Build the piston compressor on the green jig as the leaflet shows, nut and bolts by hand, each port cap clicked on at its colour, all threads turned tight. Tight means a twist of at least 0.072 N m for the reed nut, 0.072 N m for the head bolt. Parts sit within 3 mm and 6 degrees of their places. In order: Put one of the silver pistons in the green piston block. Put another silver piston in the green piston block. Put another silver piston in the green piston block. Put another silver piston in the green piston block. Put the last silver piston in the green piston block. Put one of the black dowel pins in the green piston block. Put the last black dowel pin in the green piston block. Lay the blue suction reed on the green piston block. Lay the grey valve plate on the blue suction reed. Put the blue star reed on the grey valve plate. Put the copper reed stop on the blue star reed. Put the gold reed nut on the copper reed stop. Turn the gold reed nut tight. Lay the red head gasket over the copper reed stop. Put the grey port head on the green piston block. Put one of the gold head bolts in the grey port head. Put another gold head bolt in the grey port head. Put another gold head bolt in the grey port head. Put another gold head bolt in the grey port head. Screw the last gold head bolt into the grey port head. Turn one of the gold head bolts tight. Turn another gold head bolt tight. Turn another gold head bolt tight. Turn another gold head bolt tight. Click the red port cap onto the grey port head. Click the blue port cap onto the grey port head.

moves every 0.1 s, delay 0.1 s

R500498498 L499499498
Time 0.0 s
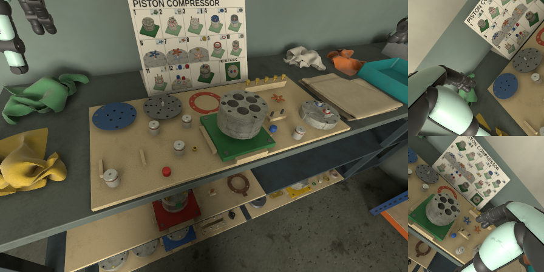C548 R562510297500600500473500596081t513490603i518589604m503590605e623514261 L455519305500600500527500404081t513510603i518411604m503410605e398499249 E484531

B502497500
L500498499 B507489499
B514478498
B521467497
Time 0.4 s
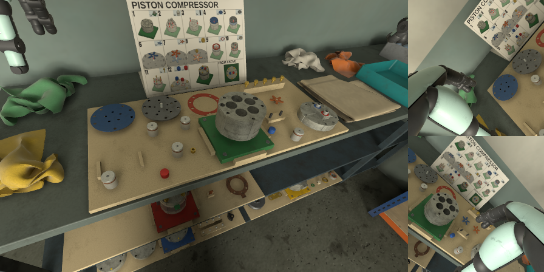C547 R562510298500600500473500596081t513490603i518589604m503590605e623514261 L455519305501600500527500404081t513510603i518411604m503410605e398499250 E484531

B527459497
B530453497
B532449496
B533449496
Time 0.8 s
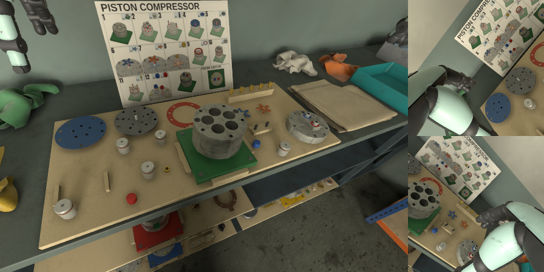C548 R562510298500600500474500596081t513490603i518589604m503590605e620514258 L455519305500600500527500404081t513510603i518411604m503410605e396499247 E484531

B532451496
B529455496
B525461497
B519470497
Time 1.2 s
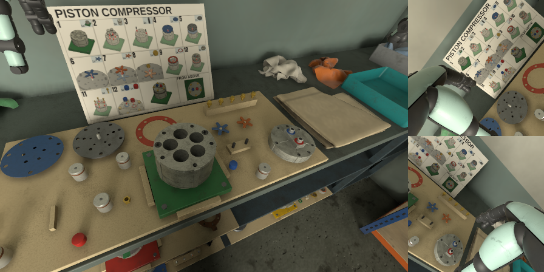C548 R562510297500600500474500596081t513490603i518589604m503590605e620514258 L455519305500600500527500404081t513510603i518411604m503410605e395498247 E484531

B512480498
hold
R496497495 L496498495
hold
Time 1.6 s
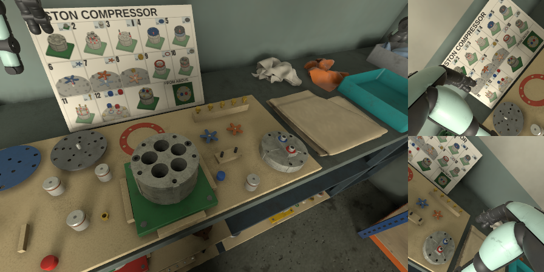C548 R561510297500600500473500596081t513490603i518589604m503590605e622513260 L454519304500600500527500404081t513510603i518411604m503410605e397499248 E484531

hold
hold
hold
hold
